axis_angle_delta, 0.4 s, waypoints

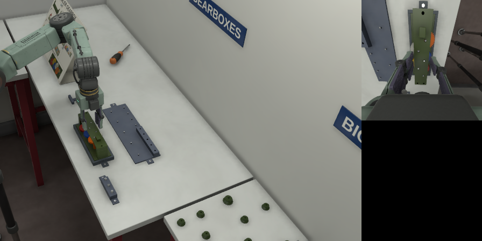R 413 -330 902, 0 0 -100, -93 37 0, 40. Base. Camera -322 -1193 1921, 63 41 -66, 61 -79 9

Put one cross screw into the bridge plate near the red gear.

position: -4.7 -8.1 1.1; rotation: -0.01 0.02 1.00 14.7; gripper: 1.6
base: 0.0 0.0 0.0
